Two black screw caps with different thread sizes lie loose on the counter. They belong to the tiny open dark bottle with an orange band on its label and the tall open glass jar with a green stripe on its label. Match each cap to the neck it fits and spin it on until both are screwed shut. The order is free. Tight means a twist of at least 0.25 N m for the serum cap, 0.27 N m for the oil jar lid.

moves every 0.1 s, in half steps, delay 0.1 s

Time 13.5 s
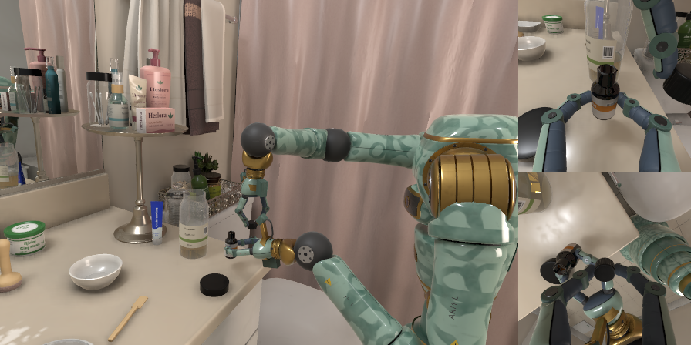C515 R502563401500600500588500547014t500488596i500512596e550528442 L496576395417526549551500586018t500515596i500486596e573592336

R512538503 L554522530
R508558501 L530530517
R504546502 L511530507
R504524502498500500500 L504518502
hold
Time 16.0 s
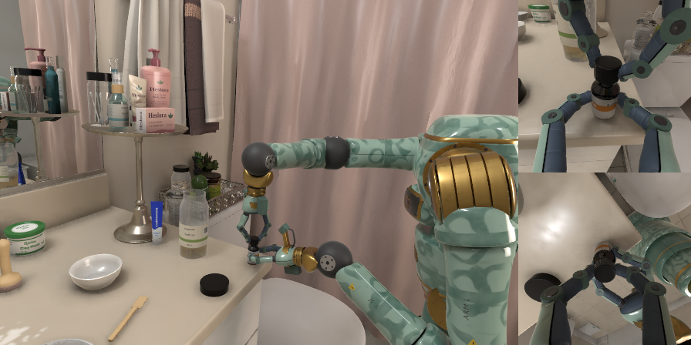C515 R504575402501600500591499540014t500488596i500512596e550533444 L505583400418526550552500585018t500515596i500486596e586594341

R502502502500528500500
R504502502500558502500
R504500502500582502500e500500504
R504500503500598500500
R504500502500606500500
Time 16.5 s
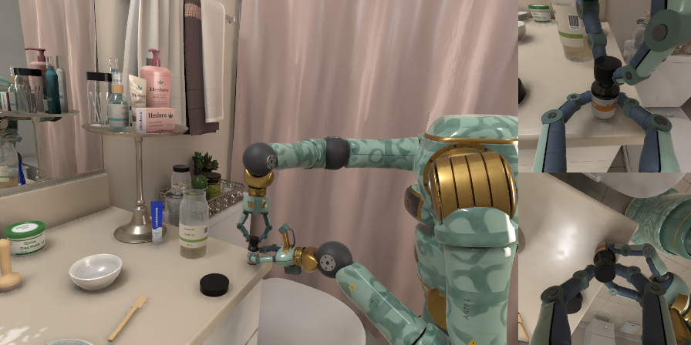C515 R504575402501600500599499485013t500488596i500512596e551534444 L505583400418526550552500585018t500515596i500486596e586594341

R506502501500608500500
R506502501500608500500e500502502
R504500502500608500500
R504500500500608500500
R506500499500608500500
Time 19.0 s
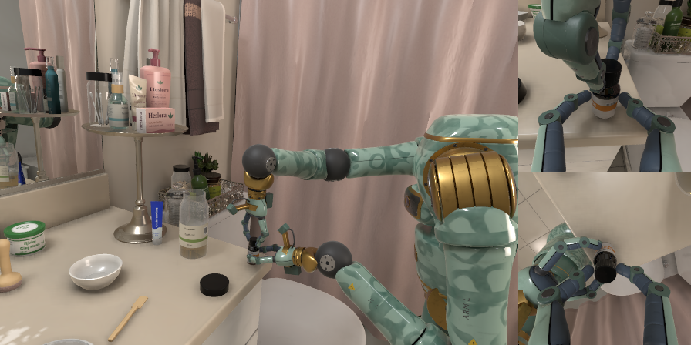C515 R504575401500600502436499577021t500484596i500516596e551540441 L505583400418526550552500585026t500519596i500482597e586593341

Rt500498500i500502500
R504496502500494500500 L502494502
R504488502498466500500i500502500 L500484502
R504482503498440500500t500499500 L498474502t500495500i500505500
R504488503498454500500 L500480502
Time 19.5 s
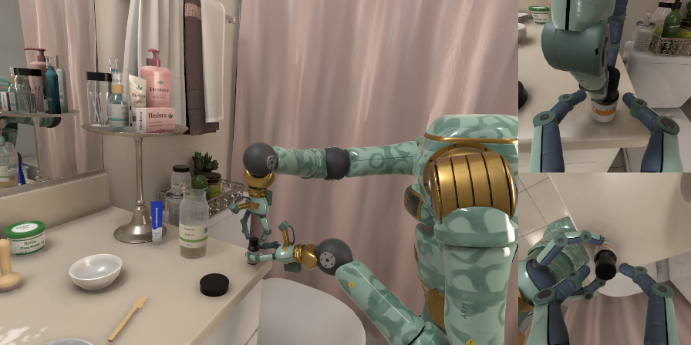C515 R504574401500600501424499565026t500481596i500518596e551540442 L505581401418526550552500585033t500522596i500478597e586594341

L502492502i500505500
Lt500496500i500505500
R504498500500500500500 Lt500496500i500505500
Lt500496500i500505500
R502498502 Lt500496500i500505500
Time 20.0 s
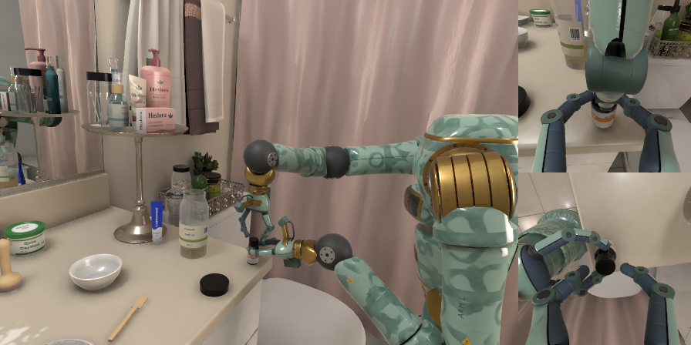C515 R504573401500600500415500553028t500481596i500519596e551539442 L505579401418526550552500585018t500515596i500486597e584594342

Lt500498499i500504498
Lt500493497i500512495
Lt500491497i500514494
Lt500491497
Lt500491497i500513495
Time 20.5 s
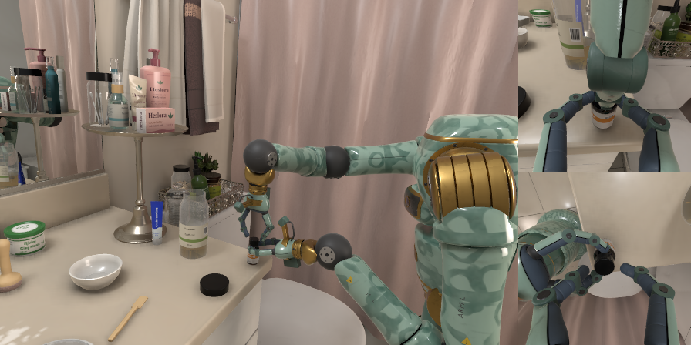C515 R504573401500600500416500554028t500481596i500519596e551539442 L505579401418526550552500585015t500513596i500488596e584594342

Lt500489496i500516493
Lt500487494i500519491
Lt500486493i500521489
Lt500481490i500528483
L502504500t500471479i500538464
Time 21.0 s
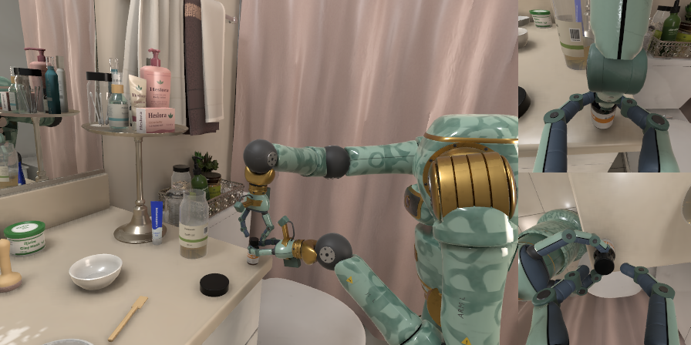C515 R504573401500600500416500554028t500481596i500519596e551539442 L505579401418526550552500585013t500512595i500488596e584594342

R502498500t500504500i500496500 L502508500t500467469i500539450
hold
Rt500504501 L504510500i500539449
Rt500504500i500496500 L502510500t500469471i500539448
Rt500504500i500496500 Lt500470473
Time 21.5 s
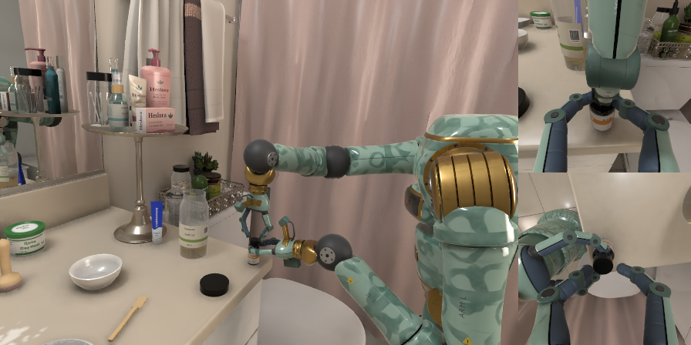C515 R504573401500600500416500554020t500485596i500516596e551539442 L505579401417525550552500585010t500509593i500488596e584594342

Rt500505500
Rt500499500i500496500
Rt500499500i500496501
hold
Rt500502500i500499500
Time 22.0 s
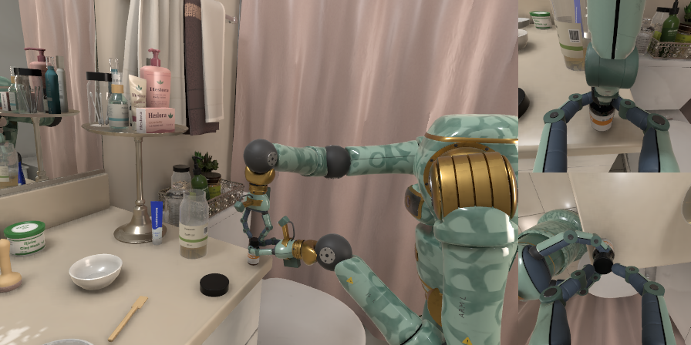C515 R504573401500600500416500554015t500485597i500511597e551539442 L505579401417525550552500585010t500509593i500488595e584594342

R502500500t500509497i500490496
R502504500t500510497i500489495
R502508500500502500500 Lt500470475
R502508500500516500500t500508497i500489495
R502508500500534500500t500508497i500489495
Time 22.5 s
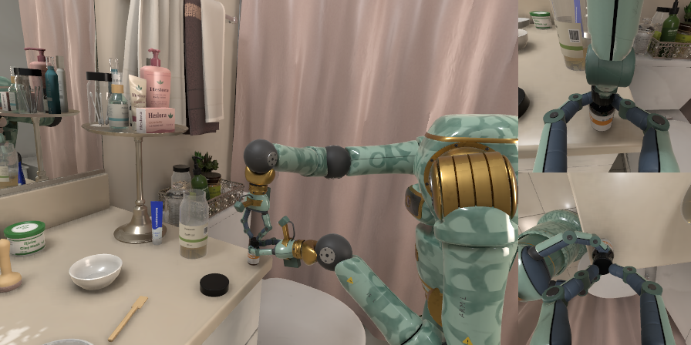C515 R504573401500600500417500555009t500490595i500509596e551539442 L505579401417525550552500585010t500509593i500488595e584594342

R502508500500548500500t500509497i500487494
R502508500500554500500t500510496i500486493
R500508498500556500500t500511496i500484493
R500510498500556500500t500512495i500483492e500504498
R500510498502552500500t500513494i500481490
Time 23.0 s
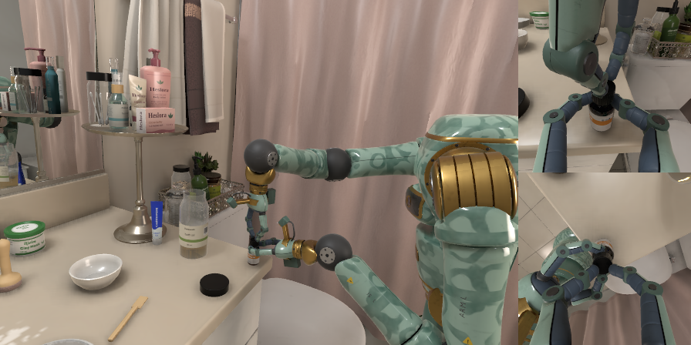C515 R504573401500600500449500586008t500490595i500509595e551541442 L505579401417525550552500585010t500509593i500488595e584594342

R500510500502544500500 Li500539447
R500510500500528500500t500515493i500479488e500500502
Rt500516492i500477487 Lt500471476i500539446
Rt500517492i500476486
Rt500518491i500475485
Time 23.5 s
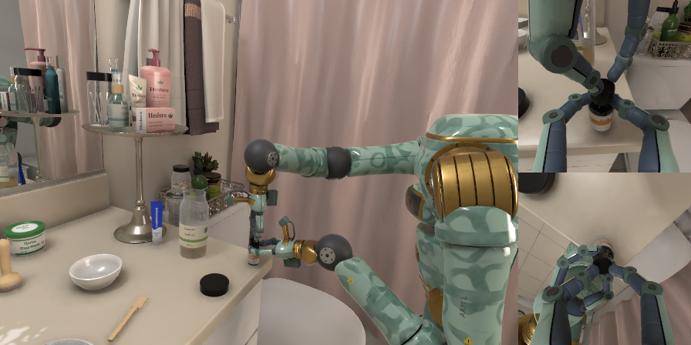C515 R504573401500600500472500596008t500490595i500509595e551540442 L505579401417525550552500585010t500508593i500488596e584594342

R500510500500504500500t500519490i500474483
R500510500500522500500t500519489i500473482
R500510500502540500500t500520488i500472480
R500510500502530500500t500521487i500471479 Lt500471477
R500510500500512500500t500522487i500470478
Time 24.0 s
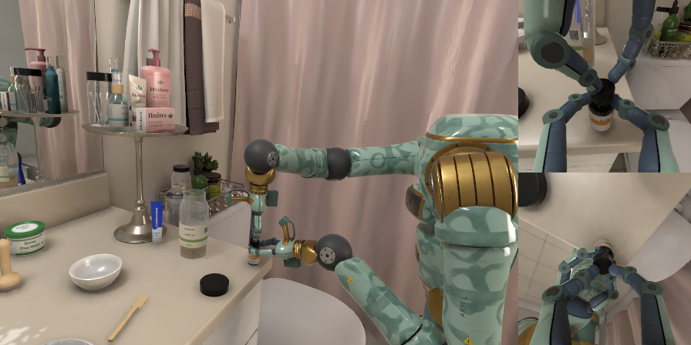C515 R504573401500600500490500599008t500490595i500509595e551540442 L505579401417525551552500585010t500509593i500488596e584594342

Rt500523486i500469476
Rt500523485i500468475
R500510502500506500500t500524484i500467473
R500510502500520500500
R500510500502532500500t500526482i500466470
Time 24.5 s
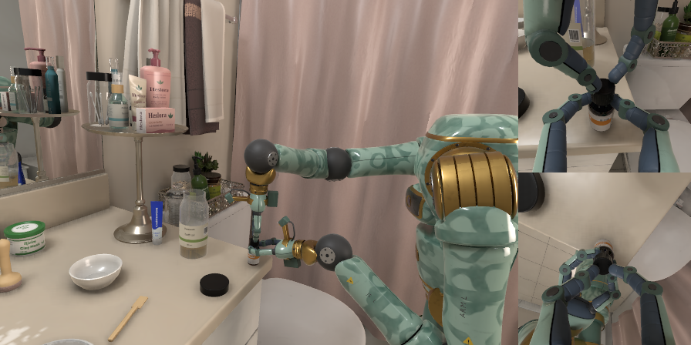C515 R504573401500600500493500600008t500490595i500509595e551541442 L505579401417525551552500585010t500509593i500488596e584594342

R500510500502524500500
R500510502500512500500t500527480i500465467 Lt500472479i500539445
hold
Rt500528478i500464464
R500510502502504500500
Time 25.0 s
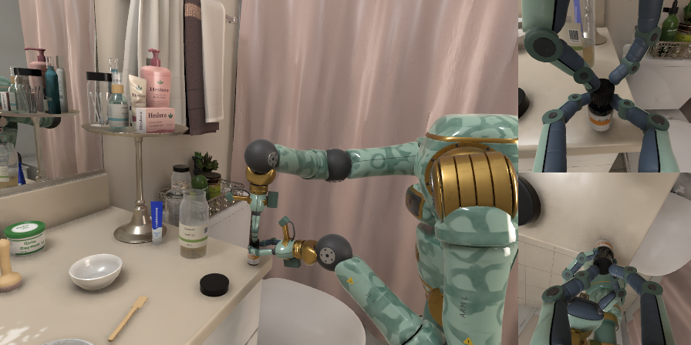C515 R504573401500600500507500600008t500490595i500509595e551541441 L505579401418525551552500585010t500508592i500487596e584594342

R500510502502516500500t500529476i500463461
R498510502500526500500
R498510502500520500500t500530474i500463458
Li500538443
Rt500531473i500462456
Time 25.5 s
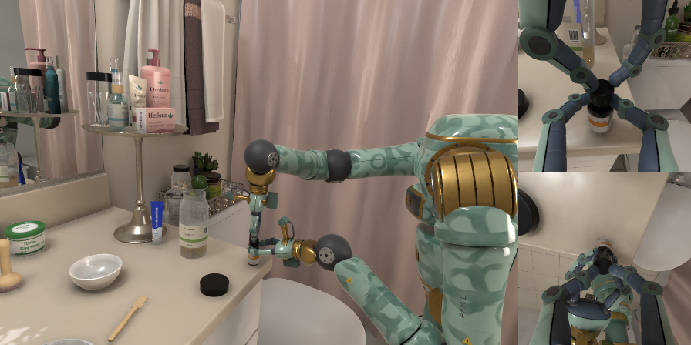C515 R504573401500600500518500598008t500490595i500509595e551542441 L504579401417525551552500585009t500508593i500487596e584594342

Rt500531472i500462454
L504508498t500478487i500539457
R500504502500494500500t500525482i500466470 L504504498t500492497i500526485
R500498502500486500500t500507497i500486493 L504498498t500501500i500499500
R500498502500488500500t500492501i500509501 Lt500502499i500496500
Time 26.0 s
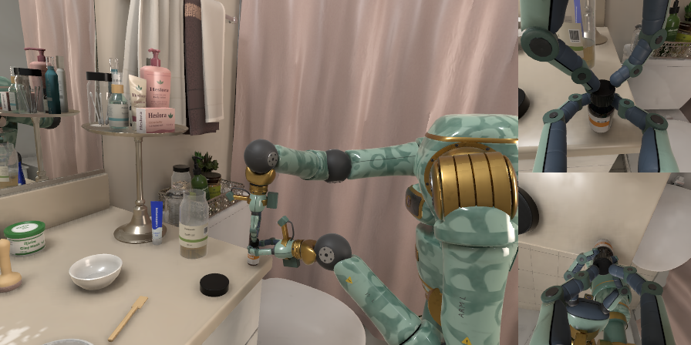C515 R504573401500600500514500599008t500490595i500509595e551542441 L504579401418526550552500585011t500509594i500488596e584594342

R502494502t500489502i500512502 L510498497t500503499i500494500
R502478502499500506500t500488502i500515502 L527494487t500514502i500487500
R500462504496502515500t500493501i500509501 L539490473500504498500t500519503i500485500
R495466511494494533500t500499500i500503500e507494543 L528494464503520490500t500514502i500490500
R490480515492486551500t500496500i500505500 L505500461502534480500t500506501i500496500e433458379
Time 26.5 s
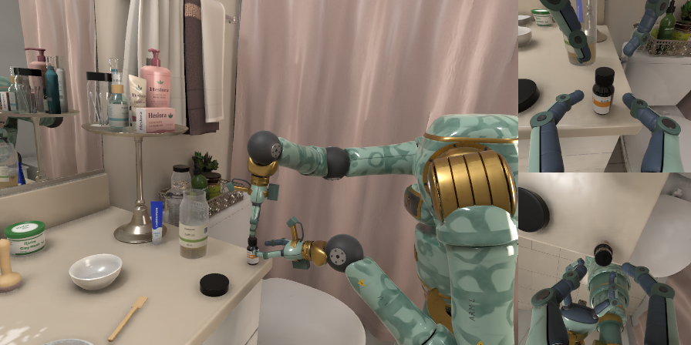C515 R503568402492600498511503599032t500478597i500521597e551540443 L510578397420528553555499584040t500525596i500474597e588593339

R486492516491486558500t500484500i500517500 L481498460488528469500t500513500i500488500e399450395
R486496516493486559500t500474500i500527500 L467492464474514465500i500488500e388452437
R486500518495488561500t500480500 L468486470466500466500t500511500e388464477
R486502518497490561500t500487499 L473480473462488466500i500495500e392470503
R486504516499490561500t500495499 L473478475461482464500
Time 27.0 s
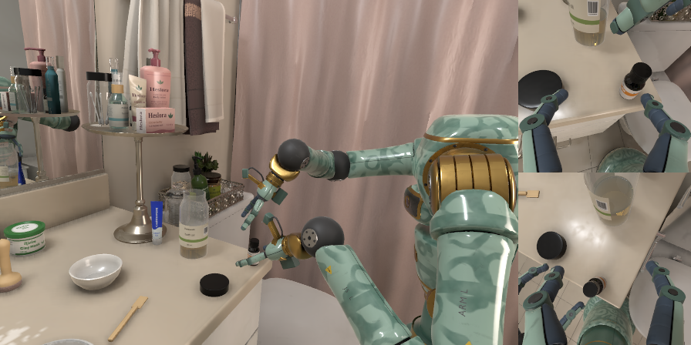C515 R498566406442580489494510599080t500455597i500545598e558545460 L503577387440559555565495576068t500540596i500461597e563581317

R482506516501492560500 L473480477465478462500
R478512515503494560500 L474482481471472457500e406462537
R471516512505494558500e536566498 L472482483476466453500e409444529
R464522506503496540500e526566479 L468484484480458450500e419436526
R462528501502500520500e510550467 L466488486482454450500e431438528
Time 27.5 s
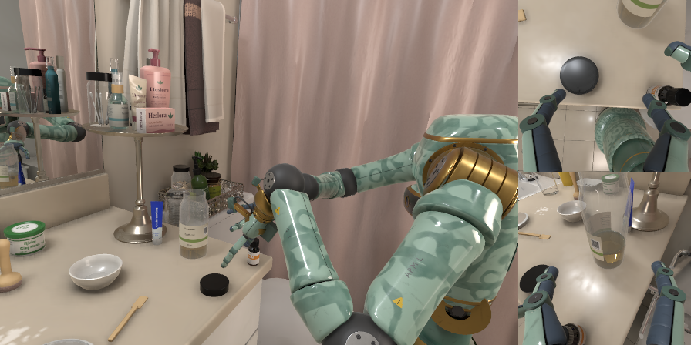C515 R490569410410540484484501599083t500451596i500548597e567558466 L495572381462590521541496591070t500541596i500460597e537570324

R476520499501502508500e503526473 L464492488486450449500e441438527
L464498488488448451500e450436520
L477514493492460465500e469454510
L487530495496478480500e488480503
L496524498497490492500e496494502
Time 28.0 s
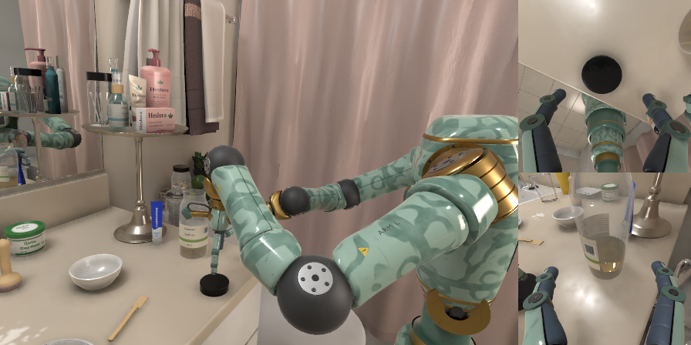C515 R485572409407535485484500599083t500451596i500548597e569565461 L487574377498600501499499600070t500541596i500460597e523555329

Le498500504
L502500502500500500500
hold
hold
R488504497t500504500i500495500 L504516500t500498500i500501500e502500496
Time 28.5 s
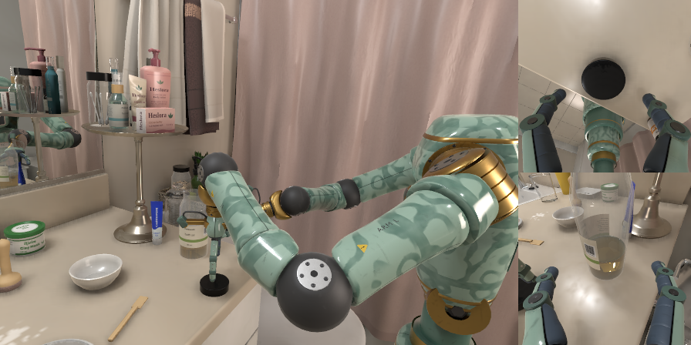C515 R486572409407535485484500599083t500451596i500548597e569565461 L487576377500600500496500600070t500541596i500460597e522554329

R469510496t500506500 L504534500t500493501i500509501e505498489
R459514495500498502500t500505500 L504540498t500499500i500501500e505504493
R457514495t500512502i500483502 L502536498t500494501i500508501e506510497
R461514495t500501500i500500499 L502522500t500502499i500497499
R469512496t500509502i500484501 L504506502t500498499i500503499
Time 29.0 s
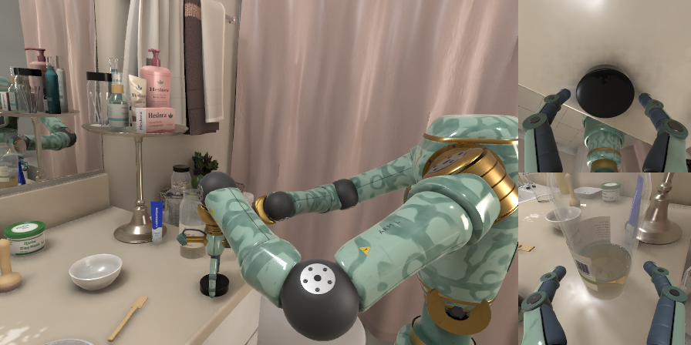C515 R476576408407534484483500599066t500461597i500537598e565564456 L487585377500600500496500600060t500536597i500465598e524555327

R484506498t500498499i500501499 L504500502t500498499i500503499
R496500498t500501499i500499499 Lt500496500
R500498500t500500499i500505499 L502500502t500496500i500505500
Rt500504499 Lt500497500i500506500
Rt500505500
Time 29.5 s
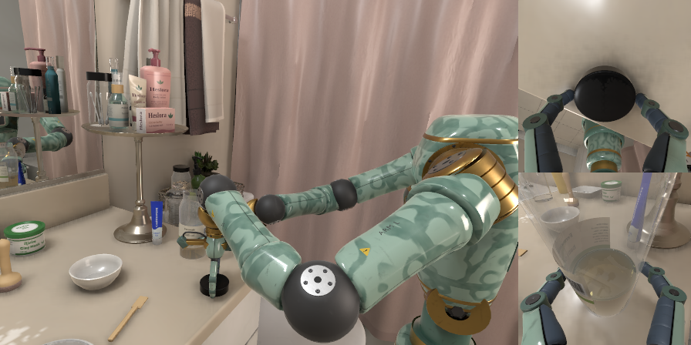C515 R472577407407534484483500599063t500463597i500536597e563563452 L487586377500600500496500600053t500533596i500469597e524555327

Rt500505500 Lt500501500i500501500
Rt500518499i500473498 Lt500483498i500526494
Rt500535490i500449481 Lt500465489i500546476
Rt500544478i500442460 Lt500456477i500551457
Li500549458
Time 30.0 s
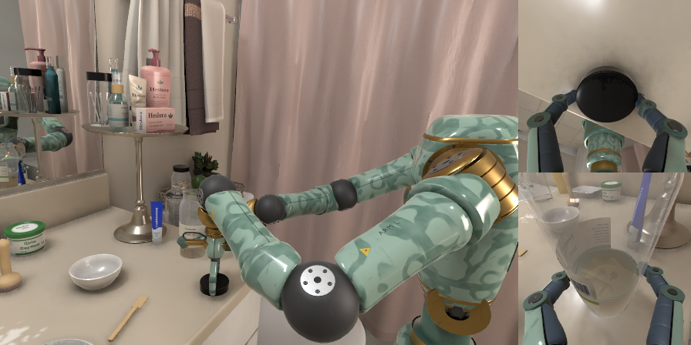C515 R472577407407534484483500599053t500469597i500534597e563563452 L487586377500600500496500600046t500531596i500473596e524555327

Rt500543477i500444459 Lt500455474i500549455
hold
Ri500444458
hold
hold
